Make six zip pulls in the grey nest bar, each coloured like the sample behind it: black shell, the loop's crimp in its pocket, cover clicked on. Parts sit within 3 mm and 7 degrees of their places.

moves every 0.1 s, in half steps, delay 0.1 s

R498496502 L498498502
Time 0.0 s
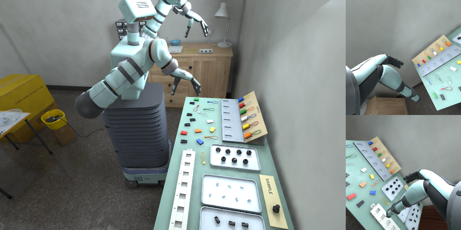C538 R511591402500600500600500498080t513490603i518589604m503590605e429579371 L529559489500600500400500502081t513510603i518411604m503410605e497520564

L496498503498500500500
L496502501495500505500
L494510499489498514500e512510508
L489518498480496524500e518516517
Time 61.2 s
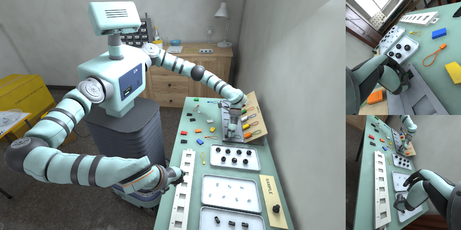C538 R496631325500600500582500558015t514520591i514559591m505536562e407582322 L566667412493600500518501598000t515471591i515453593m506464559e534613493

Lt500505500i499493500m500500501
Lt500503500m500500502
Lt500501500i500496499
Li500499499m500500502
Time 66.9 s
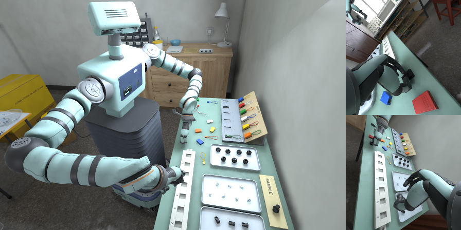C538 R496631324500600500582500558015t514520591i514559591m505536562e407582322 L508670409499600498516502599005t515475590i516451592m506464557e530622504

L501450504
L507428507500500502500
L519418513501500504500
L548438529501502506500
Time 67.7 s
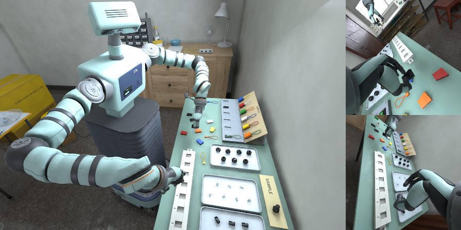C538 R496631325500600500582500558015t514520591i514559591m505536562e407582322 L526652419494600499516502599005t515474590i516451592m506464557e536607514

L591498552501502506500
L589498552503500506500
L589498552503500506500
L591500552501502506500
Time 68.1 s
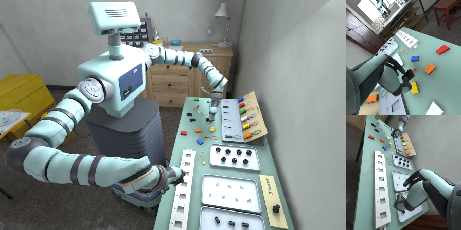C538 R496631325501600500582500558015t514520591i514559591m505536562e407582322 L547652430489599500517502599005t515474590i516451592m506464557e535605522

L589502552501502506500
L585504549503500504500
L575510542503500504500
L553522531503500504500
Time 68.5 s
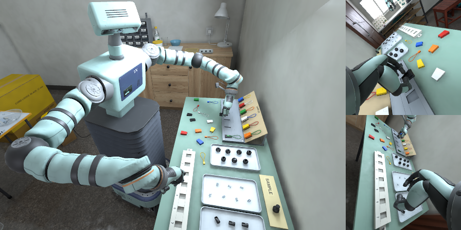C538 R496631325500600500582500558015t514520591i514559591m505536562e407582322 L566653441484599501518502598005t515474590i516451592m506464557e535605521

L530536519502500502500
L512536508
L501526504500500500500
L498512502
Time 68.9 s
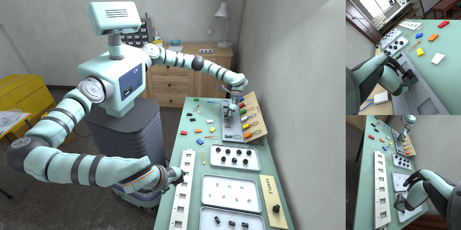C538 R496631325500600500582500558015t514520591i514559591m505536562e407582322 L572661444482598501518502598005t515474590i516451592m506464557e535608517

hold
L498496500502500500500
hold
hold
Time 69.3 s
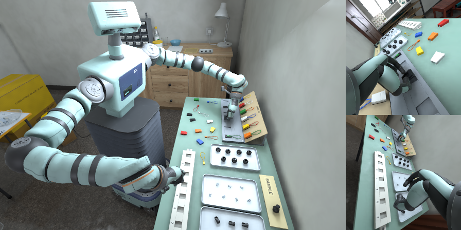C538 R496631325500600500582500558015t514520591i514559591m505536562e407582322 L572662444482598502518501598005t515474590i516451592m506464557e535609516

L496498503
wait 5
L498496500
hold
hold
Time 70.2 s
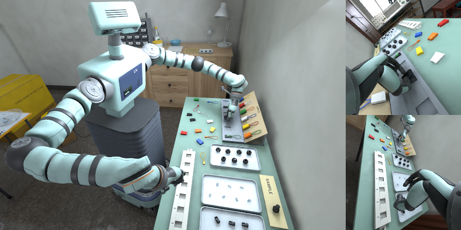C538 R496631325500600500582500558015t514520591i514559591m505536562e407582322 L572662444482598502518501598005t515474590i516451592m506464557e535609516

L498502500
L498508500500500502500
L498510500
L498510500
L498508502
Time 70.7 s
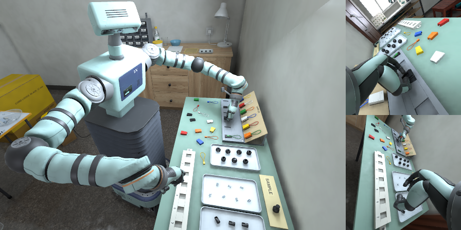C538 R496631325500600500582500558015t514520591i514559591m505536562e407582322 L572664444481598502518501598005t515474590i516451592m506464557e535610515

L498508502
L498506502
L498504502500502500500
L500500500
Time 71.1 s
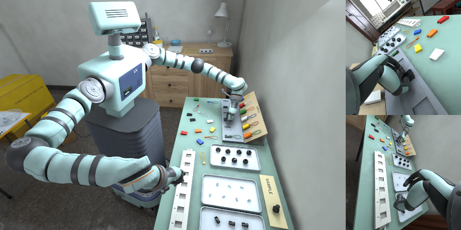C538 R496631325500600500582500558015t514520591i514559591m505536562e407582322 L572666444481598502518501598005t515474590i516451592m506464557e535611514

L502496500500500500500
L504496501
L504498501500500498500
L500500502497500486500
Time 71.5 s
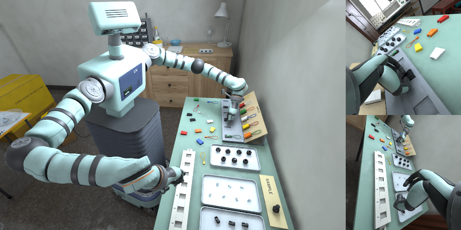C538 R496631325500600500582500558015t514520591i514559591m505536562e407582322 L573666444481598503519501598005t515475590i516451592m506464557e535611513

L496502503495500476500
L494500503497500482500
L496498503
hold
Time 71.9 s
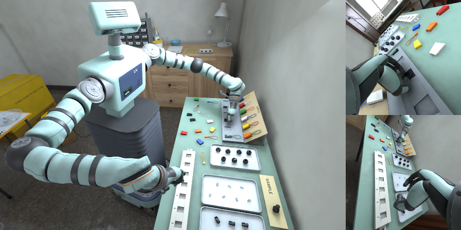C538 R496631325500600500582500558015t514520591i514559591m505536562e407582322 L573667444493600501519501598005t514474590i516451592m506464557e534612518

hold
Lt501499500i500502499
Lt501500500i500501500
Lt500501500i500499500
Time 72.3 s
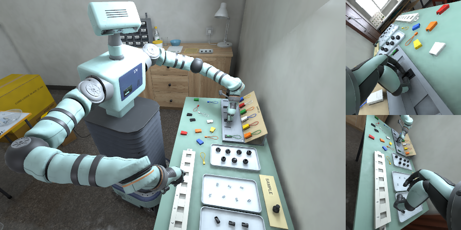C538 R496631325500600500582500558015t514520591i514559591m505536562e407582322 L573667444493600501519501598005t514474590i516451592m506464557e534612518

Lt499502500i500498500
Lt499503500i499495500m500500501
Lt499506500i499491500m500500503
Lt500504500m500500504
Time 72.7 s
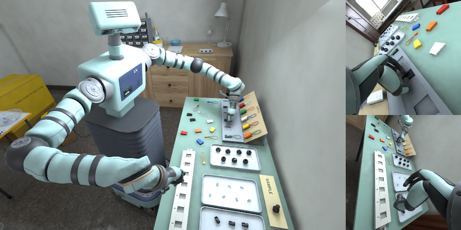C538 R496631325500600500582500558015t514520591i514559591m505536562e407582322 L573667444493600501519501598008t514476591i515449592m506464558e534612518

Lt500502500i499495500
hold
Lm500500501
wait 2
L498470502
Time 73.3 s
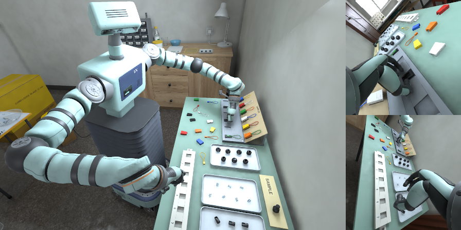C538 R496631325500600500582500558015t514520591i514559591m505536562e407582322 L573667444493600501519501598015t514480591i514441592m506464562e534612518

L494444503500498500500
L473432507500492498500
L445434513497486496500e494460566
L416456520497484496500
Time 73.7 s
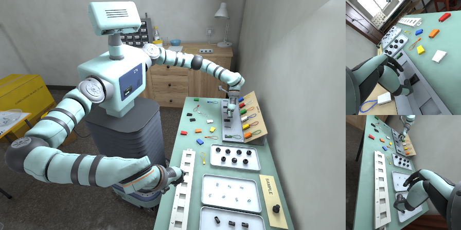C538 R496631324500600500582500558015t514520591i514559591m505536562e407582322 L571658444494600501516500599015t514480591i514441592m506464562e534607523

L397480524498486498500
L388492524498486498500
L386498524498486498500
L390502523500486498500
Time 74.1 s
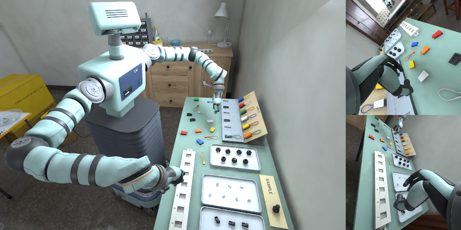C538 R496631325500600500582500558015t514520591i514559591m505536562e407582322 L551652448497600499504502600015t514480591i514441592m506464562e529600540

L398508522500486498500
L420520518498488498500
L445528513498492498500
L471530506500494500500
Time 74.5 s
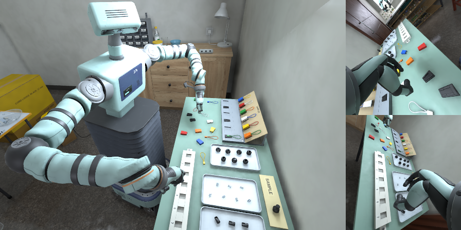C538 R496631325500600500582500558015t514520591i514559591m505536562e407582322 L530654453500600497494503600015t514480591i514441592m506464562e524598549

L490526502500496500500
L498516502500498500500
hold
hold
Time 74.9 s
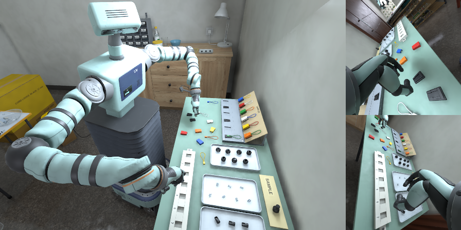C538 R496631325500600500582500558015t514520591i514559591m505536562e407582322 L526660453500600497490503599015t514480591i514441592m506464562e522603550

hold
hold
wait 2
L489510498
L483524497
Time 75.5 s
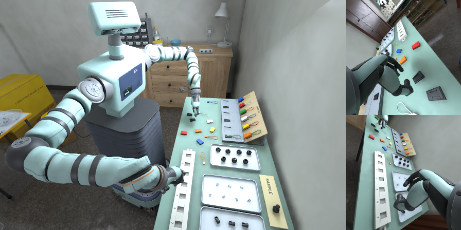C538 R496631325500600500582500558015t514520591i514559591m505536562e407582322 L526661453500600497490503599015t514480591i514441592m506464562e522603550

L485528499
L489526498
L494524499
L498518500
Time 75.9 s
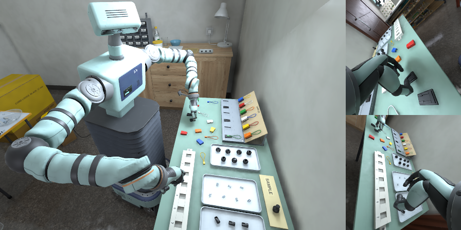C538 R496631325500600500582500558015t514520591i514559591m505536562e407582322 L523667453500600497490503599015t514480591i514441592m506464562e521608549

L498512502
L498508502
hold
hold
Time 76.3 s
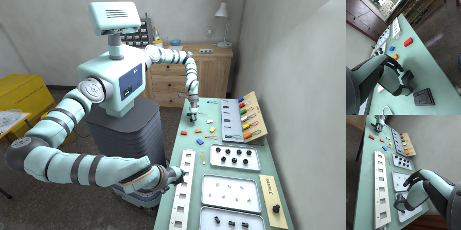C538 R496631325500600500582500558015t514520591i514559591m505536562e407582322 L523670453500600497490503599015t514480591i514441592m506464562e521611549

hold
Lt501495500i501505500
hold
Li501506500
Li500505500
Lt500498500i500505500
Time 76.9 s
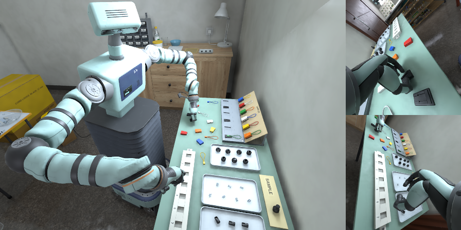C538 R496631325500600500582500558015t514520591i514559591m505536562e407582322 L523670453500600497490503599008t515476591i515446592m506464562e521611549

Lt500498500i501505500
Lt500497500i501506500
Lt500500499i500502498
Lt500499498i500502497m500500498
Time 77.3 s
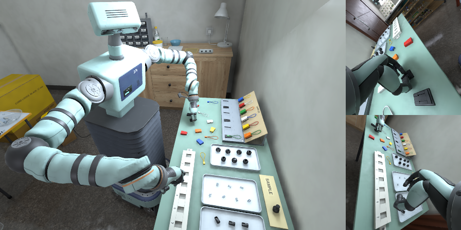C538 R496631325500600500582500558015t514520591i514559591m505536562e407582322 L523670453500600497490503599005t515475591i515451593m506464562e521611549

Lt500498498i500502498m500500497
Lt500496498i500503499
Lt500496499m500500497
hold
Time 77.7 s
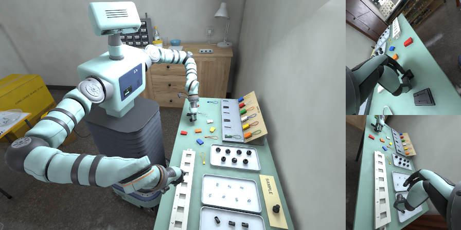C538 R496631325500600500582500558015t514520591i514559591m505536562e407582322 L523670453500600497490503599005t515475590i515451592m506464559e521611549

hold
L500474502
L500448502
L511426502500504502500
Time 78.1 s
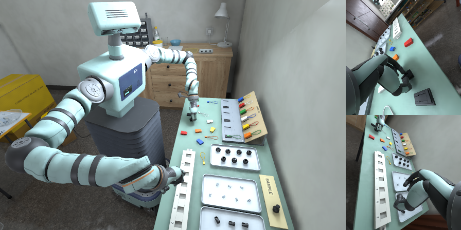C538 R496631325500600500582500558015t514520591i514559591m505536562e407582322 L523668453500600497490503599005t515475591i515451592m506464557e521609549

L525418505501510506500
L559442511502514508500
L591470515500514508500
L605486516500512508500
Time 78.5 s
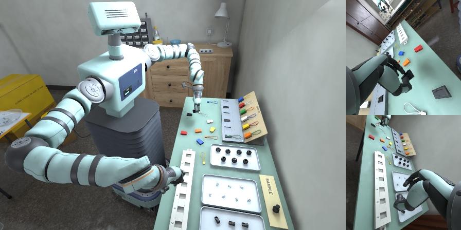C538 R496631325501600500582500558015t514520591i514559591m505536562e407582322 L530654454497600498497502600005t515475591i515451592m506464557e524596549

L605494518500512508500
L603498519500514508500
L603498517502514508500
L597504516502512508500
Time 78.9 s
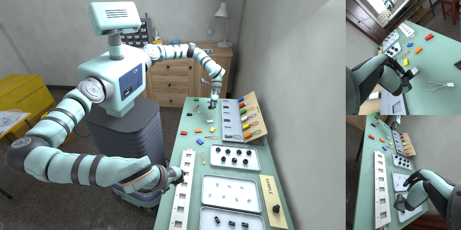C538 R496631325500600500582500558015t514520591i514559591m505536562e407582322 L554652457490599498507502600005t515475591i515451592m506464557e528597544

L588510514501512506500
L563524510503510504500
L538536507503508504500
L515534503502506502500
